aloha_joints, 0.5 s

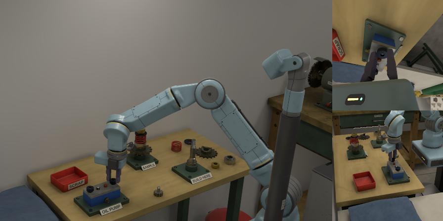R joints -22 39 30 88 -40 68 -85, 482 366 83, 0 0 -100, -83 -55 0, 23. Torso joints 449. Base. Camera -824 1228 1029, 71 -58 -40, -61 -79 6
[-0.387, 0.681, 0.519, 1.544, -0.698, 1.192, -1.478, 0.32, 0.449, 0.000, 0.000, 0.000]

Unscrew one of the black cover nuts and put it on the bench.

[-0.258, 0.736, 0.723, 1.532, -0.875, 1.248, -2.440, 0.00, 0.449, 0.000, 0.000, 0.000]
